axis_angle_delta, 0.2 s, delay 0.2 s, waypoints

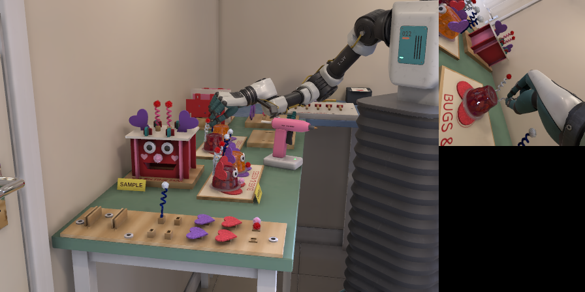R 490 -435 99, 59 -35 -73, 81 25 54, 0, tips 14 37 124, 16 54 126, 6 45 63, -10 43 56, -22 41 51. Base. Camera 1346 811 434, -56 -78 -27, -81 58 0

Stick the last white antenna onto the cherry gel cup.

position: -0.1 -0.1 0.1; thumb: 0.1 0.8 -0.2; index: 0.1 -0.8 -0.3; middle: 0.0 0.0 0.1; ring: 0.0 0.0 0.1; little: 0.1 0.0 0.1
base: 0.0 0.0 0.0
